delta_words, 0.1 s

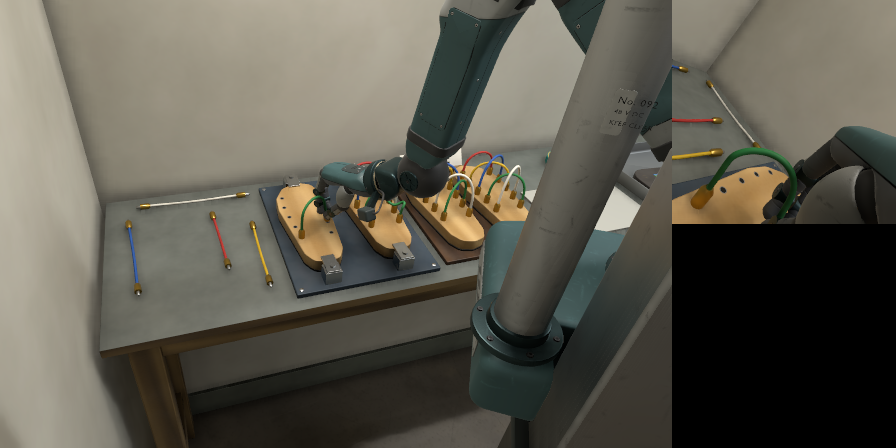R 13 548 746, -27 94 20, -65 -33 68, 0, tips 16 39 124, 21 53 124, 4 50 122. Base. Camera 612, 4 61 79, 100 -6 0

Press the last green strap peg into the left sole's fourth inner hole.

R down 5 tipaway 0 open 1t501502499i500497498m500500500 B500500500
